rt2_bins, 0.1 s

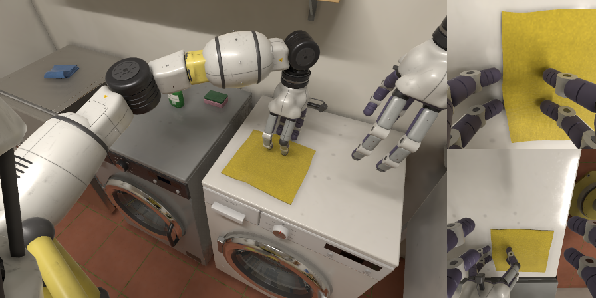R 823 -84 250, -4 17 -98, -97 -25 0, 149, tips 29 -87 234, 29 87 235, -29 88 235, -29 -88 234. L 862 187 26, -5 -1 -100, -98 -18 5, 66, tips 30 46 234, 29 -46 234, -29 -45 234, -29 46 235. Camera 230 -129 704, 49 48 -73, 67 -74 -4

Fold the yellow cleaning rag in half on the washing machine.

0 128 128 128 128 128 128 66 128 128 128 128 128 128 128 128 128 128 128 128 128 128 128 128 128 128 177 128 125 128 128 132 128 128 132 128 128 124 128
